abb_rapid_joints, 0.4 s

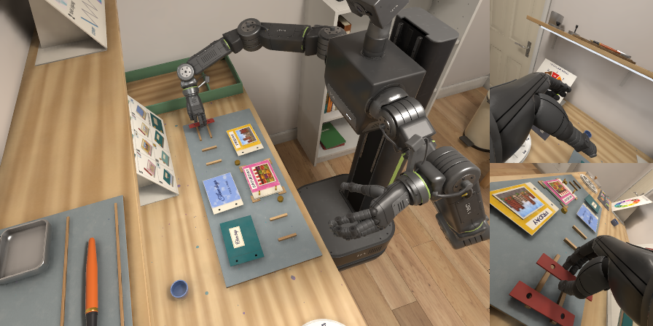R joints 89 46 -106 60 140 -70 -90, 575 -267 57, 0 5 -100, -1 100 5, 16, tips 13 24 105, 20 53 106, 6 53 105, -8 33 50, -18 33 45. L joints -10 65 69 123 79 -78 80, 397 455 410, 72 -56 -41, -64 -76 -8, 81, tips 13 10 103, 18 -89 104, 3 -90 105, -11 -90 102, -24 -88 86. Torso joints 635. Base. Camera 631 736 946, -13 -63 -76, -95 29 -7
T_ROB_R: MoveAbsJ [88.7,45.6,-106.2,59.7,139.8,-70.1,-90.5], vmax, fine, tool0;
T_ROB_R: g_MoveTo 16.1;
T_ROB_R: Set_thumb [12.5,24.2,104.7];
T_ROB_R: Set_index [20.0,52.5,106.0];
T_ROB_R: Set_middle [5.7,53.4,105.2];
T_ROB_R: Set_ring [-8.1,33.5,49.8];
T_ROB_R: Set_little [-17.8,33.1,45.0];
T_ROB_L: MoveAbsJ [-10.3,64.9,69.1,122.8,78.6,-78.4,80.5], vmax, fine, tool0;
T_ROB_L: g_MoveTo 80.6;
T_ROB_L: Set_thumb [12.7,10.3,103.3];
T_ROB_L: Set_index [17.7,-89.0,104.3];
T_ROB_L: Set_middle [3.3,-89.5,105.3];
T_ROB_L: Set_ring [-10.5,-90.1,102.1];
T_ROB_L: Set_little [-23.7,-87.9,85.7];
Set_torso [634.8];
Set_base [0.0,0.0,0.0];

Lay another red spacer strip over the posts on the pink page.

T_ROB_R: MoveAbsJ [89.5,46.3,-106.4,63.8,139.0,-67.9,-87.8], vmax, fine, tool0;
T_ROB_R: g_MoveTo 1.3;
T_ROB_R: Set_thumb [13.3,32.7,102.1];
T_ROB_R: Set_index [19.2,47.2,104.6];
T_ROB_R: Set_middle [5.4,50.7,103.8];
T_ROB_R: Set_ring [-8.2,33.6,49.6];
T_ROB_R: Set_little [-17.8,34.1,43.9];
T_ROB_L: Set_thumb [12.6,10.3,103.3];
T_ROB_L: Set_ring [-10.6,-90.1,102.1];
